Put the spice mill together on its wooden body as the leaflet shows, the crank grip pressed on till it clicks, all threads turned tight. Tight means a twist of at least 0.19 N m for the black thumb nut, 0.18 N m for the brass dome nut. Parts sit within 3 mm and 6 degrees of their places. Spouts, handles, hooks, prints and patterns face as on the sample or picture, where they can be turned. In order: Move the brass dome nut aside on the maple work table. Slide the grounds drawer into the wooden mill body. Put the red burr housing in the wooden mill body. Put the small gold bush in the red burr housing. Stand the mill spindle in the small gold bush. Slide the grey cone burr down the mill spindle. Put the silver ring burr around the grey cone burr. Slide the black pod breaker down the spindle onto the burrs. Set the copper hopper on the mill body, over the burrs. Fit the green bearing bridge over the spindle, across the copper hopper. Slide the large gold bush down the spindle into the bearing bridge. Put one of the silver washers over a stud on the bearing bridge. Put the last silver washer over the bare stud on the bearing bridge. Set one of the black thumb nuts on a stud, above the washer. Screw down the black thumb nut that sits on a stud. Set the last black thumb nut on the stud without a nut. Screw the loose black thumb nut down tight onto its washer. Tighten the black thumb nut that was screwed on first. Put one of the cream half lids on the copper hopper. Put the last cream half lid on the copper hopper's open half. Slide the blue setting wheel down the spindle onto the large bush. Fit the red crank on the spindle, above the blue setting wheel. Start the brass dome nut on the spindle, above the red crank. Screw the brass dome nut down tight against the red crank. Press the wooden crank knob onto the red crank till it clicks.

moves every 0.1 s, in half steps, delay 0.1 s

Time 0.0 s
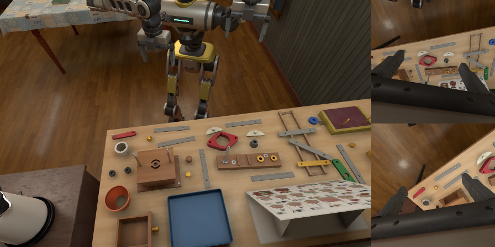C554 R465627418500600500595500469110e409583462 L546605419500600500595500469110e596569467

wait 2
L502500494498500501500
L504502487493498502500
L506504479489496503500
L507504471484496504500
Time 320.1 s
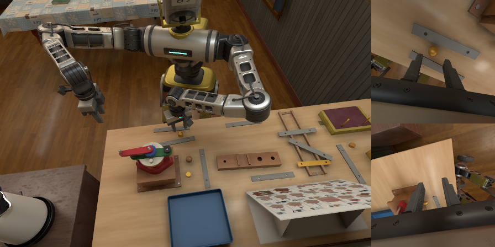C554 R407652369500600500490500599035e366600428 L482692378500600500407500464042e548622352

hold
L500502500
L500522500
L500542500
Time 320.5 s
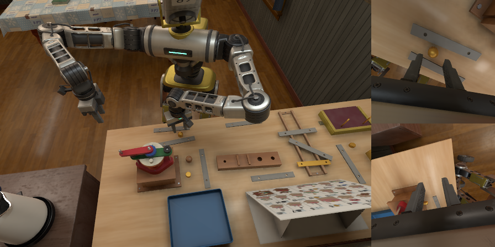C554 R407652369500600500490500599035e366600428 L482694378500600500407500464042e547624352

L502548501
L500544500
L500534500
L500522500
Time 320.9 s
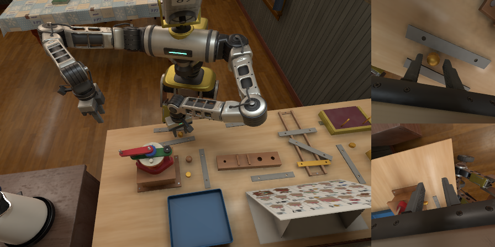C554 R407652369500600500490500599035e366600428 L482703378500600500407500464042e547629353

L500510500
L500504500
hold
L500500500500500500460
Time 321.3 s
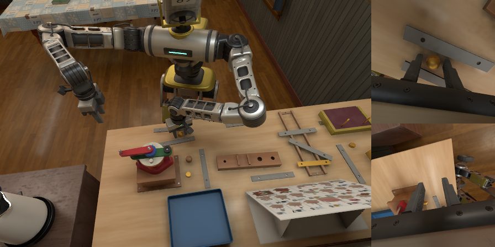C554 R407652369500600500490500599035e366600428 L482704378500600500407500464042e547630353

L500500500500500500460
L500500500500500500463
hold
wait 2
L500472500e503476497
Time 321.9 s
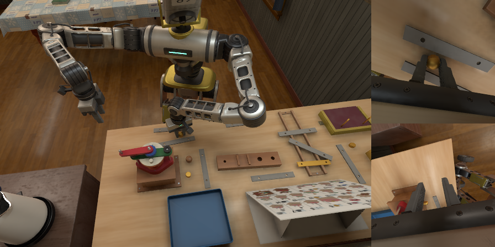C554 R407652369500600500490500599035e366600428 L482704378500600500407500464025e547630353

L501440498
L497412491500496500500
L492400485500490500500
L484396470500482500500
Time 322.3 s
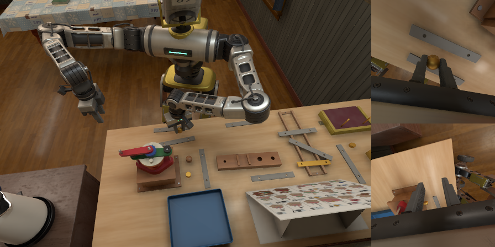C554 R407652369500600500490500599035e366600428 L481685376500600499409500459025e548620352

L478402456500476500500
L471410443500468500500
L468418438500464500500
L467426434500462500500
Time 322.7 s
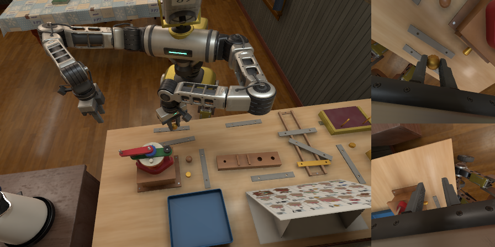C554 R407652369500600500490500599035e366600428 L476668366500600500419500442025e547610353

L466432432500462500500
L465432433500462500500
L467432434500462500500
L467434434498462499500
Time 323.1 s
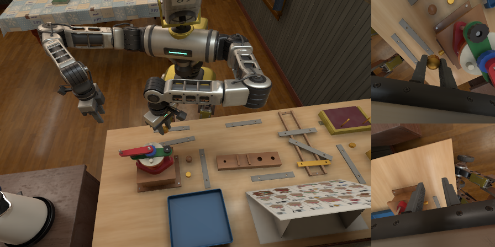C554 R407652369500600500490500599035e366600428 L468652350500600501441501419025e540604354

L465434433498462499500
L465432433498462499500
L469438435500462500500
L475466445498468501500
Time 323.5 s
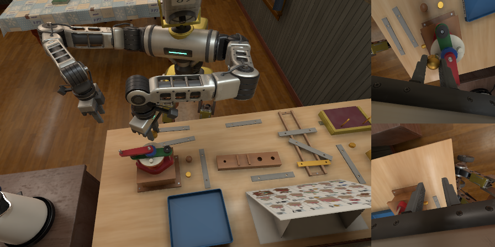C554 R407652369500600500490500599035e366600428 L462639337501600501463501407025e529597357

L479500456498476501500
L488524476498486499500
L497532491
L500528500
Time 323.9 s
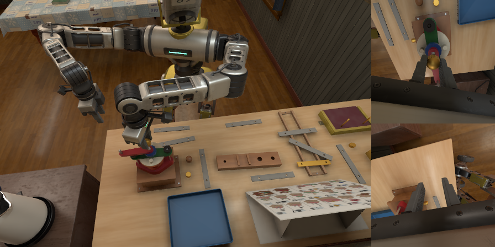C554 R407652369500600500490500599035e366600428 L459643332501600500474500403025e525599357

L502518501
L500510500
hold
hold
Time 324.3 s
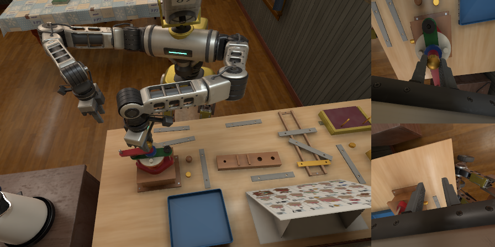C554 R407652369500600500490500599035e366600428 L459645332501600500474500404025e525600357

hold
L500502500
L500506500
L500512500
L500514500
L500514500
